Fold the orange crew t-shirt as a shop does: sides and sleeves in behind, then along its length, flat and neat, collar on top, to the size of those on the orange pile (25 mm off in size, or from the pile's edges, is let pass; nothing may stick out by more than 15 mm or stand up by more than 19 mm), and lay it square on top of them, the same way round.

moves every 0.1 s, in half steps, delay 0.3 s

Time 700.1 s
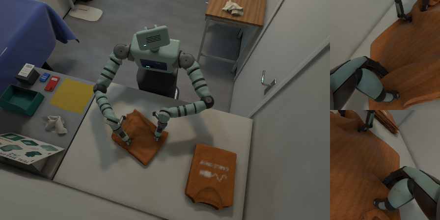C566 R437827335500600500559500419031t512518604i517561605m504562605e388794417 L491827343500600500535500594039t514489605i518438605m504436605e571779386

R502502517500510500500 L505502496497510501500
R502502513 L505502496500508500500
R502500508503504499500 L504502498
hold
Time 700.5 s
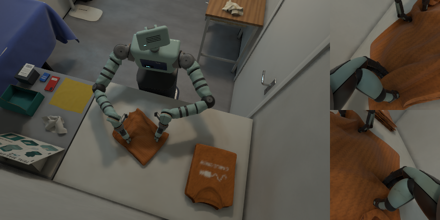C566 R438827338500600500554500416031t512518604i517561605m504562605e386794418 L492827341500600500541500591039t514489605i518438605m504436605e573779387

R502502501500500500500
hold
hold
hold
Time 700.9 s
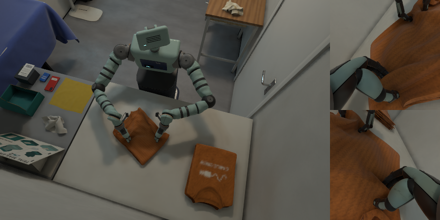C566 R438827340500600500550500413031t512518604i517561605m504562605e385795419 L492827341500600500545500589039t514489605i518438605m504436605e573779387

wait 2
R501500505500502500500 L503502499498504499500
R503500511500506500500 L505502496498508499500
R504500514500510500500 L506502494500510500500
R504500516502512501500 L505502496500512500500
R503500518502512501500 L505502496500512500500
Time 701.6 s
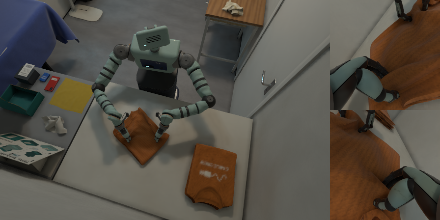C566 R438827340500600500549500413031t512517604i517561605m504561605e385795419 L493827340500600500547500588039t514489605i518438605m504436605e574779387

R503502518500510500500 L503502495500512500500
R503502518500510500500 L503502495498512499500
R504500516500512500500 L503502495500510500500
R506502517500512500500 L504502493500510500500
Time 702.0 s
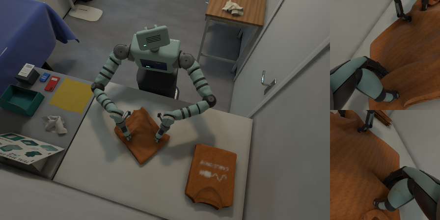C566 R439827343500600500541500409031t512517604i517561605m504561605e384795420 L493827339500600500555500584039t514489605i518438605m504436605e575779388

R505502519502510501500 L503502495497512501500
R505502519502510501500 L502502497499512502500
R503502518500512500500 L503502495500510500500
R503502518500512500500 L503502495500510500500
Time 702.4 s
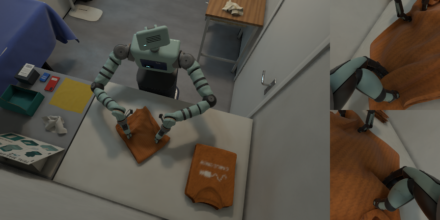C566 R440827346500600500534500406031t512517604i517561605m504561605e383796422 L493827338500600500561500579038t514489605i518438605m504436605e575779388

R506502517500510500500 L502502497500512500500
R506500517502510501500 L502502497500512500500
R505502519503512499500 L500502496498512499500
R505502519501512498500 L500502496497512501500
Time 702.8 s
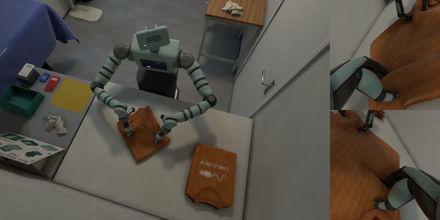C566 R441827350500600500525500403031t512517604i517561605m504561605e382797423 L494827337500600500568500573038t514489605i518438605m504436605e575779388

R506500517500510500500 L500502496499510502500
R508500518502510501500 L500500496500510500500
R508502518502512501500 L499500497500512500500
R506502517500512500500 L499502497500512500500
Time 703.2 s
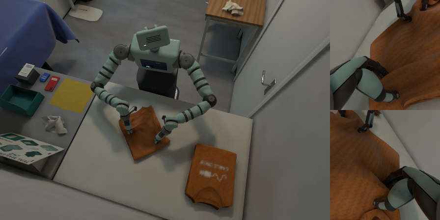C566 R442827353500600500517500402031t512517604i517561605m504561605e382797423 L494827336500600499574500568039t514489605i518438605m504436605e575779388

R507500520500510500500 L499502497500510500500
R507502520500510500500 L498500499500510500500
R508502518502512501500 L499502497499512502500
R508500518502512501500 L498502496497512501500
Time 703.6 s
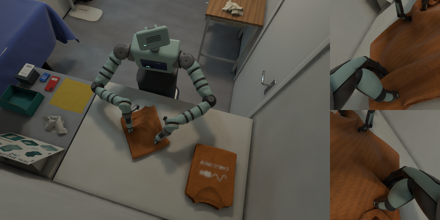C566 R443827357500600500508500400031t512517604i517561605m504561605e382798423 L493827335500600500580500560038t514489605i518438605m504436605e575779388

R508502518501510498500 L497502498498512499500
R508502518501510498500 L498502499500512500500
R508502518502512501500 L498500499500512500500
R510502519502512501500 L497502498500510500500
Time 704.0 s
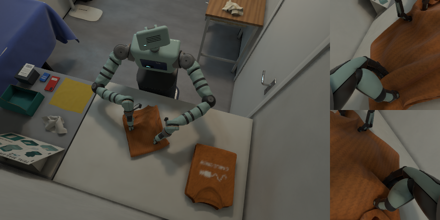C566 R445827360499600500500500400031t512517604i518561605m504561605e383799423 L493827335500600500584500554039t514489605i518438605m504436605e574780388

R510500519500510500500 L497502498500510500500
R508500518500510500500 L496502500500512500500
R508502518502512501500 L496502500499512502500
R511502518502512501500 L496500500499512502500
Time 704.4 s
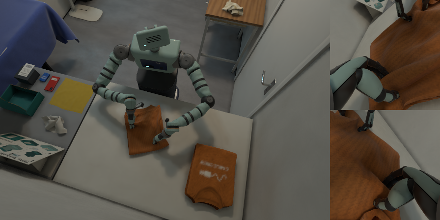C566 R447827364500600500491500400031t512517604i518561605m504561605e384799422 L492827334500600500589500546039t514489605i518439605m504436605e572780387

R511500518500510500500 L496502500500510500500
R510502519501510498500 L496502500500510500500
R510502519501512498500 L495502501500512500500
R511500518502512501500 L495502501500512500500
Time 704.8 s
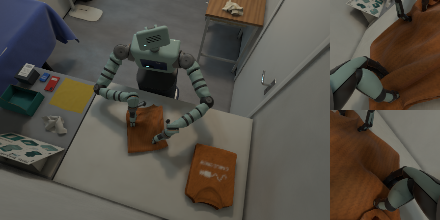C566 R449827368499600500482500402031t512518604i518561605m504561605e386800421 L491827334500600500592500538039t514489605i518439605m504436605e571781387

R511502518502510501500 L495502501498512499500
R511502518500510500500 L495502501499512502500
R510500519500512500500 L495502501499512502500
R512502519503512499500 L495502501500510500500
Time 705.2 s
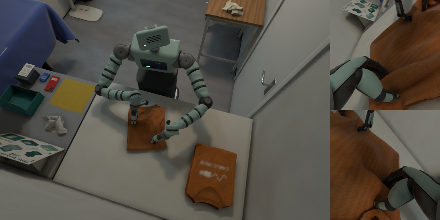C566 R451827371500600500474500403031t512518604i518561605m504562605e388800420 L490827334500600500595500530039t514489605i518439605m504436605e569782386

R512502519503510499500 L494502503500510500500
R511500518500510500500 L494502503500512500500
R511500518500510500500 L494502503500512500500
R510500515500510500500 L495502501500510500500
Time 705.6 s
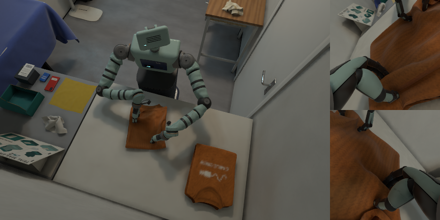C566 R453827375500600500466500406031t512518604i518561605m504562605e391800418 L489827334500600500598500522039t514489605i518439605m504436605e567782385

hold
hold
L499502502
hold
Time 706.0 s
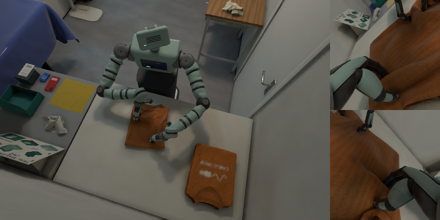C566 R455827377500600499459499409031t512518604i518561605m504562605e393798416 L488827334500600500599500514039t514489605i518439605m504436605e565783385

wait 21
Ri500500501 Li500499500
Rt500494501i500506501m500505501 Lt499502500i500494501m500495501
Rt500486501i500513501m500513501 Lt499507500i500487501m500489501
Rt500482500i500517500m500517500 Lt499510500i500484500m500486500
R501502503t501483499i500516499m500515499 Lt499510500i500486499m500487500
Rt500487498i500514498m500512499 Lt500509499i500490498m500490499
Rt500491499i501510499 Lt500507499i500496499
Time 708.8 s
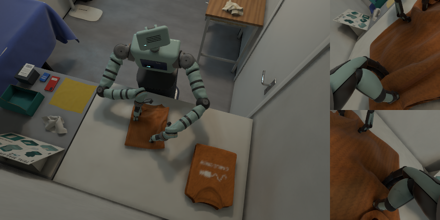C566 R455827377500600500459500409035t512516605i517563606m504564605e393797416 L488827334500600500599500514042t513490605i518436606m504434605e565783385

Rt500497500i501507499m500505500 Lt500506499i500501500m500499500
Rt500502500m500502500 Li500502501m500502501
Rt500507501i500499500m500499500
Rt500514502i500491502m500494501 Lt500502500m500502500
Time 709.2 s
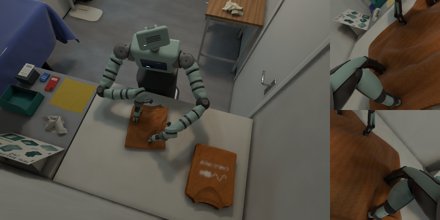C566 R455827378500600499459499409073t513496604i517581605m503583605e393798416 L488827334500600500599500514068t513500604i518419605m503419605e565783385

Rt501521501i500485502m500490501 Lt500501500
R501500503503500499500
Rt500509499i500491500 Lt500494501i500502500
Rt500504499i500491499m500494500 L502502501t500488501i500505500m500502500
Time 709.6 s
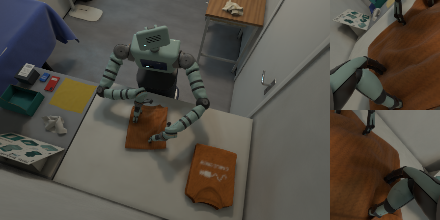C566 R455827377500600499459499409065t513503605i518580606m504582605e393798416 L488827334500600500599500514069t513503604i518421606m504421605e565783385

Rm500493500 Lt501486501i500507501m500503500
Rt500499499i500494499 Lm500503500
Rt500500499i500495499m500495499 L499500502499500502500t500493500i500503500
Ri500496500 Lt500497500i500500499
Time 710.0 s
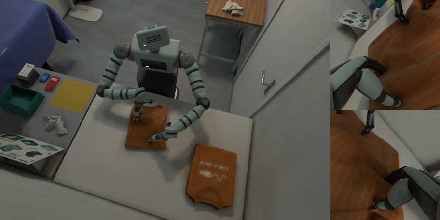C566 R455827377500600500459500409045t513516605i518572606m504575605e393797416 L488827334500600500599500514065t513501605i518423606m504422605e565783385

Rt499500500m500497500 Lt500499500
Rt499499500i500498500 L500502500m500502500
hold
R501494503 L499496502t500499500
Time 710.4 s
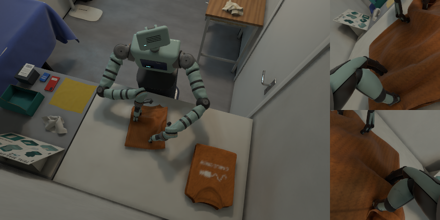C566 R455827377500600500459500409040t513515604i518567605m504569605e393798416 L488827334500600500599500514056t513494605i518427606m504424605e565783385

R501482503e494468490 L499484502
R501472503e491446483 L500472500
R500468504e492442482 L501466503
R500468504e493446484 L500468504t500506500i500495500m500495500
R501466503t500493500i500505500m500504500e495446485 L499468502
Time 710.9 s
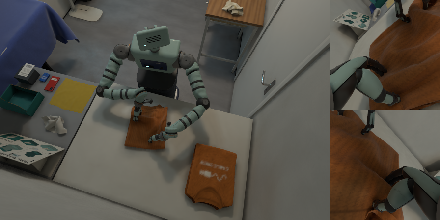C566 R455826377500600500459500409040t513514604i518566605m504567605e393794414 L488826334500600500599500514055t513494605i518427605m504426605e565782385

R501474503t500488500i500511500m500510500e498460492 L499472502m500496500
R499486502t500486500i500513500m500512500 Li500498500
hold
hold
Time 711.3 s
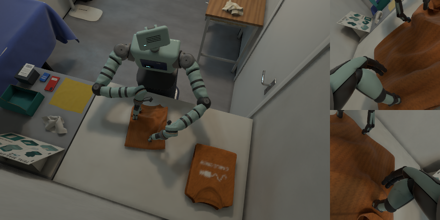C566 R455819378500600500459500409041t513513604i518566605m504567605e391781411 L488819334500600500599500514062t513498605i518423605m504423605e566779384

hold
R501492503500496500500t500508500i500493500m500494500 L505492515500490500500t500496500i500506500m500506500
R501488505500492500500t500514500i500487500m500488500 L509486528500480500500t500491500i500511500m500511500
R501486505500492500500t500514500i500487500m500488500 L511484534500478500500t500490500i500512500m500512500
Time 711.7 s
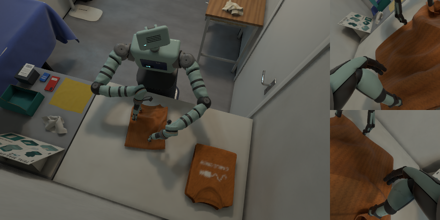C566 R455818378500600501459501409066t513500604i518579605m504579605e391778410 L488818334500600500599500514066t513500605i518421605m504421605e566778384

R500486504500492500500t500512500i500488500m500488500 L511486534500480500500t500491500i500512500m500512500
R500486504500492500500t500510500i500488500m500488500 L509486533502480501500t500491500i500512500m500512500
R500486504501492498500t500509500i500488500m500488500 L509486533502480501500t500491500i500512500m500512500
R500486504501492498500t500509500i500488500m500488500 L509484533500478500500t500490500i500513500m500512500
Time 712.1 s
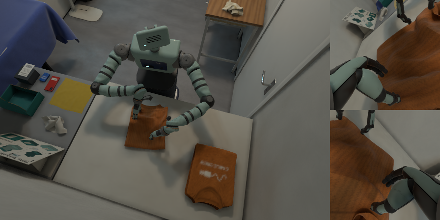C566 R455816378500600501463501407045t513511604i518568605m504569605e390778411 L490816339500600499597500526049t513493605i518431605m504431605e572776386

R500486504500492500500t500509500m500489500 L509484533501478498500t500489500i500511500m500511500
R501486505500492500500t500509500i500495500m500494500 L510484531501480498500t500488500i500506500m500506500
R501486505500492500500t500503500i500496500m500496500 L510486531500480500500t500496499i500503499m500501499
R499490506500492500500t500504500 L506492534502478501500t501491497i500507497m500504498
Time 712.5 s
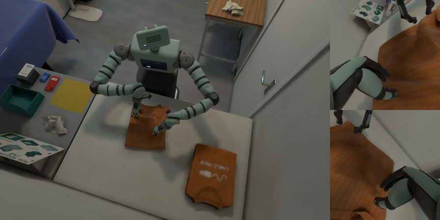C566 R455813378501600501469501405020t513522604i518554605m504555606e389778411 L492813345499600499591501542025t513483605i518445606m504445605e578772389

R497496510500490500500t500502499i500497499m500497499 L503496534502478501500t500495500i500501500m500502500
R496498511500490500500t501509497i500493497m500496498 L503496534500478500500t500493498i500503499m500502499
R496496511501490498500t500501500i500499500m500499500 L503496534500476500500t501488496i499506498m500503499
R496496514503490499500t501506498i500497499m500498499 L502498533501476498500t499500501i500499501m500500501
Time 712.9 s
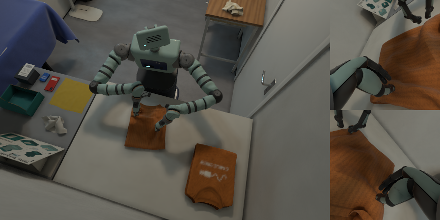C566 R455811379500600501475502403007t513529604i518548606m504549606e388778412 L494811352499600500583501556008t513473604i518453605m504451605e583769391

R497498512502490501500t501510497i499494498m500497499 L502498533501478498500t500498500i500501500m500500501
R496498511500490500500t500498501i500503501m500502500 L502496533500478500500t500501501i500499501
R496498511500490500500e491522511 L503496534500478500500t500503500i500498500m500499500
R496496511500490500500 L502498536500476500500t500503501i500497501
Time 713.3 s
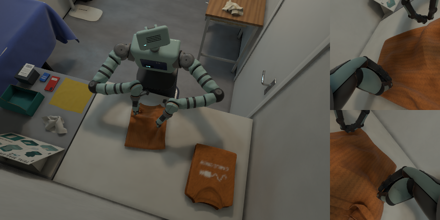C566 R454811381501600502483503401000t513533603i518545604m504546605e385780414 L495811359500600500571500570000t513465603i517456604m504454604e584767392

R497496512500490500500 L502498533500478500500
L500496521500488500500
R500498504500498500500
hold
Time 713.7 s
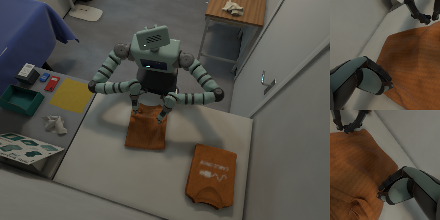C566 R454811383500600503490503401002t513533604i518547605m504547605e383783416 L496811366500600499560501580001t513467604i517454605m504453605e584766392

hold
hold
R500496500 L499498502501500498500
R498496499 L498498499 B499500499
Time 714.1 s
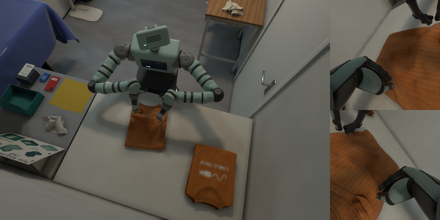C566 R453811384500600503494503400004t513531604i518548605m504548605e383783417 L496811369499600499553501585004t513469604i517452606m504452605e583765392

R498498496 L499498497500498500500 B497501499
R498498496 L498496496 B496502499
R500496496 L499496495 B495502498
R499496490500498500500 L498496492 B494502498
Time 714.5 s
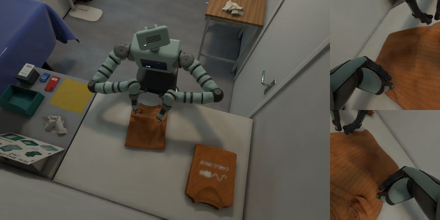C566 R453811384500600503493503400004t513531604i518548605m504548605e383783417 L495811368500600500553500585004t513469604i517452606m504452605e583765391

R495496488 L496498491 B494502498
R495496488 L494498490500498500500 B493503497
R495498485 L495498488 B492503497
R496498484500498500500 L497496485 B491504497
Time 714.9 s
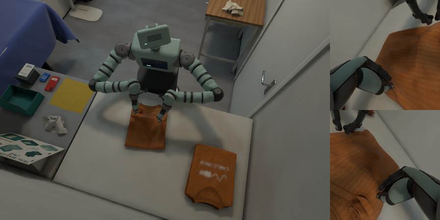C566 R453811384500600503494503400004t513531604i518548605m504548605e383784420 L496811369500600500553500585004t513469604i517452606m504452605e583765393

R496496484 L496494484 B490504497
R495496481 L496496484500498500500 B489504496
R494496478497498501500 L494496483 B488504496
R492498477e505518503 L493496480499498502500 B488505496
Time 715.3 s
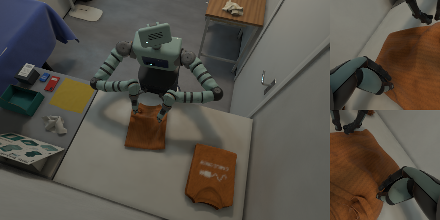C566 R453811384500600504494504400004t513531604i518548605m504548605e385785424 L496811368500600500553500585004t513469604i517452606m504452605e583766394

R492496477500498500500e506518501 L493496480499498502500 B487505495
R493496475500498500500 L495498476500498500500 B487505495
R493498475 L493496475498498499500 B486506495
R493496473498498499500 L492496477498498499500 B486506495
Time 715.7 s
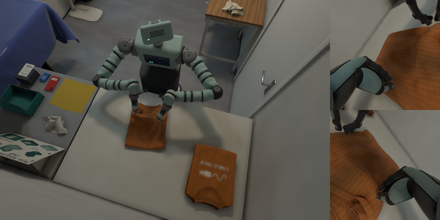C566 R453811384500600503494503400004t513531604i518548605m504548605e387787430 L496811369500600500553500585004t513469604i517452606m504452605e583766397

R493496473 L494498478 B485505495
R491496472500498500500 L493498475499496502500 B485506495
R491496472500498500500 L492496474 B485506494
R492496470497498501500 L493496473500498500500 B485506494
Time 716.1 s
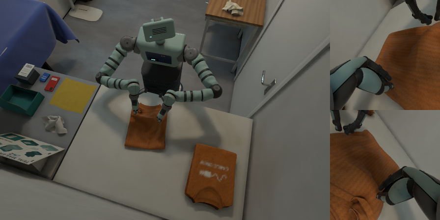C566 R453811383500600503494503400004t513531604i518548605m504548605e391789437 L496811368500600500553500585004t513469604i517452606m504452605e582767399

R492498470497498501500 L493498473500498500500 B484506494
R491498472500498500500 L492496474 B484506494
R491496472500496500500 L493496475498498499500 B484506495
R492496470 L492496474498496499500 B485506495
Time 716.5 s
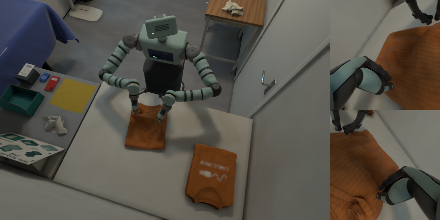C566 R453811383500600503494503400004t513531604i518548605m504548605e395789444 L496811368500600501553500585004t513469604i517452606m504452605e582768403

R494496471498498499500 L492496474 B485506494
R492498470 L493498473499498502500 B485506494
R493496473497498501500 L493496475499498502500 B485506495
R492496474 L494496478 B485506495
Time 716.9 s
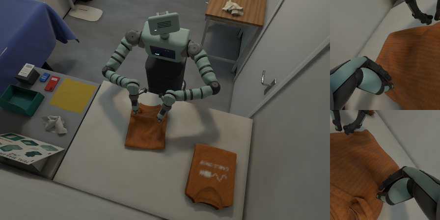C566 R453811383500600504494504400004t513531604i518548605m504548605e400789451 L496811368500600500553500585004t513469604i517452606m504452605e581768406

R492496474500498500500 L494496478498498499500 B486506495
R493496475 L494496478 B486505495
R493498475498498499500 L495498476500498500500 B487505495
R492496477 L493496480499496502500 B488505496
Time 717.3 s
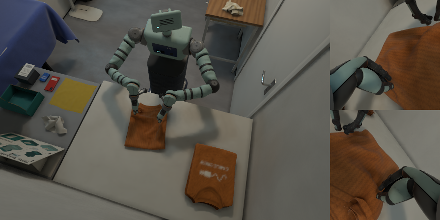C566 R453811383500600503494503400004t513531604i518548605m504548605e406789457 L496811368500600500553500585004t513469604i517452606m504452605e580769410

R494496478499498502500 L493496480 B488505496
R495496481 L495498481 B489504496
R494496483498498499500 L497496485500498500500 B490504496
R494498483 L495496485 B490504496
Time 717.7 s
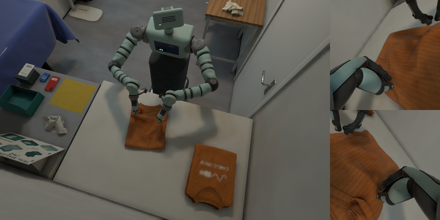C566 R453811383501600503494503400004t513531604i518548605m504548605e411788461 L496811368500600500553500585004t513469604i517452606m504452605e579769413

R496498484 L494496487 B491503497
R496496486 L497496489 B492503497
R495496488499498502500 L499498490498498499500 B493503497
R498496492 L498498492 B494502498
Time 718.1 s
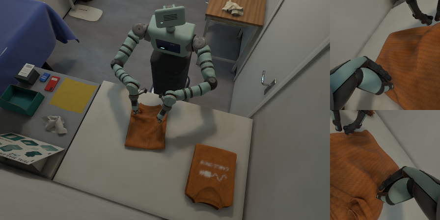C566 R453811383501600503494503400004t513531604i518548605m504548605e415787465 L496811368500600501553500585004t513469604i517452606m504452605e577770416

R497498494 L497498494 B495502499
R496498495 L498496496 B496502499
R499496497 L500496496 B497501499
R501496498
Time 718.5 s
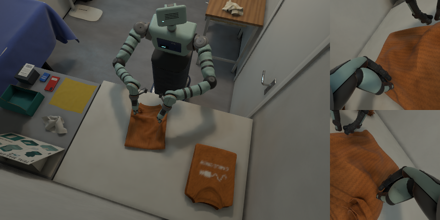C566 R453811383500600503494503400004t513531604i518548605m504548605e418786467 L496811368500600500553500585004t513469604i517452606m504452605e576770418

B499500499
hold
hold
L501496503
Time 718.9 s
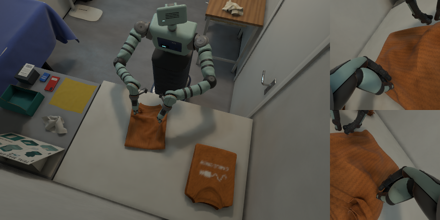C566 R453811383500600503494503400004t513531604i518548605m504548605e420786468 L496811368500600500553500585004t513469604i517452606m504452605e576770419

hold
hold
R500494493504502500500t500496500i500504500m500503500 L500504507500494500500
R499490486510504499500t500490500i500509500m500509500 L497512512500490500500
R501490482510504499500t500485500i500514500m500514500 L499516513500488500500
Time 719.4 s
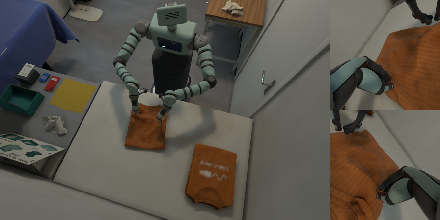C566 R453811383500600503494503400004t513531604i518548605m504548605e420786468 L496811368500600500553500585004t513469604i517452606m504452605e576770419

R501490482510504499500t500482500i500517500m500517500 L499514513500488500500
R498488483510506499500t500481500i500518500m500518500 L496514514500488500500
R500490484509504501500t500485500i500515500m500515500 L496516514500488500500
R501502487509502501500 L498518511500490500500
